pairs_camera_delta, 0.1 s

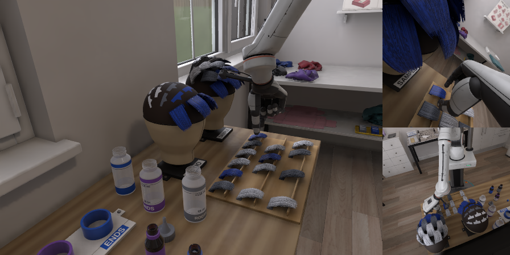R 244 -7 946, 5 92 40, 48 -37 80, 26, tips 21 33 177, 21 100 178, 9 61 105, -14 57 94, -30 55 84. Base. Camera 449, -4 -92 -39

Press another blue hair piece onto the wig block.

position x=+0 y=+0 z=+0 rotation rx=+0.2 ry=+0.1 rz=+0.0 thumb thumb_x=+0 thumb_y=+0 thumb_z=+0 index index_x=+0 index_y=+0 index_z=+0 middle middle_x=+0 middle_y=+0 middle_z=+0 ring ring_x=+0 ring_y=+0 ring_z=+0 little little_x=+0 little_y=+0 little_z=+0 | base forward=+0 left=+0 turn_left=+0.0
